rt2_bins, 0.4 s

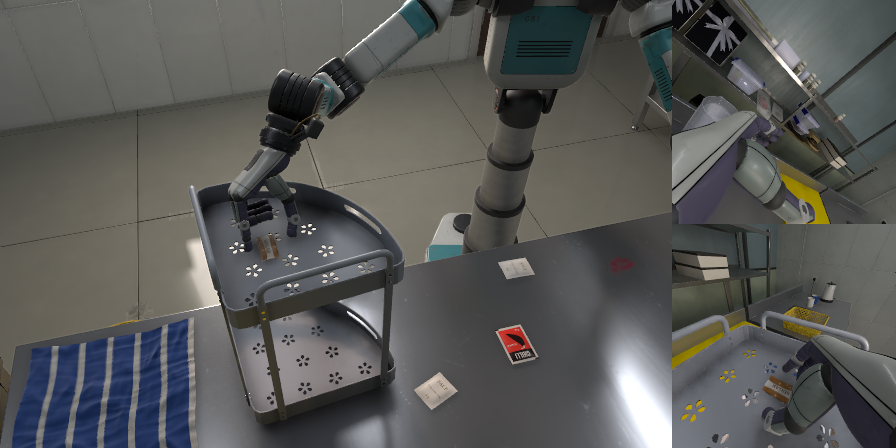R 641 -534 339, 47 24 -85, 46 -89 1, 34, tips 15 10 122, 15 82 123, 6 36 87, -9 32 79, -18 32 70. L 581 167 518, 45 -89 -8, -89 -45 6, 93, tips 15 10 122, 21 -103 119, 4 -105 123, -13 -106 119, -28 -101 98. Camera 1268 -380 1003, -70 -5 -71, -5 100 -3

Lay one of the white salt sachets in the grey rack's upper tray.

0 113 161 165 132 107 147 162 127 129 128 128 128 128 128 128 128 128 128 128 128 128 128 127 129 128 128 128 128 0 128 128 128 128 128 128 128 128 128 128 128 128 128 128 128
